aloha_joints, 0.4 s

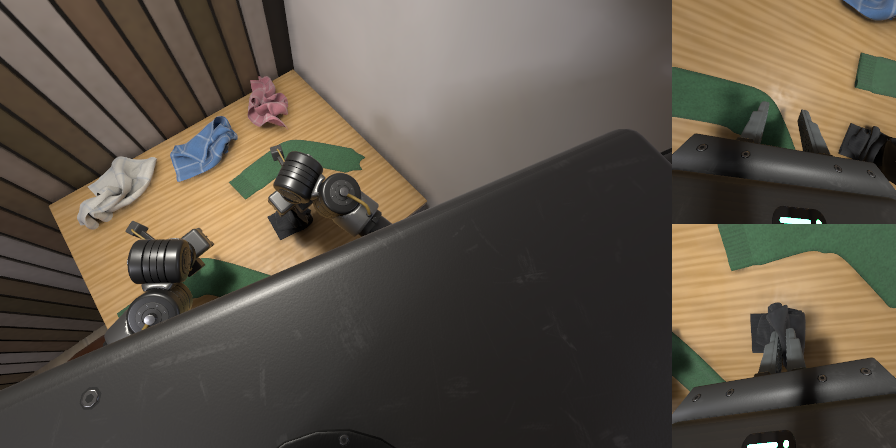R joints 7 0 -31 107 -13 -95 25, 451 -56 908, 31 9 -95, 32 -95 2, 8. L joints 12 29 -59 122 41 -93 40, 419 195 917, 42 4 -91, 29 -95 9, 42. Torso joints 902. Base. Head -24 68. Camera 102 -23 1572, 34 -15 -93, -41 -91 0
[0.213, 0.509, -1.027, 2.124, 0.715, -1.628, 0.694, 0.38, 0.127, 0.001, -0.536, 1.863, -0.230, -1.658, 0.438, 0.07, 0.902, 0.000, 0.000, 0.000, -0.418, 1.185]

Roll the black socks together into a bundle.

[0.213, 0.509, -1.028, 2.124, 0.714, -1.628, 0.695, 0.38, 0.162, -0.003, -0.634, 1.768, -0.282, -1.618, 0.403, 0.07, 0.902, 0.000, 0.000, 0.000, -0.418, 1.185]
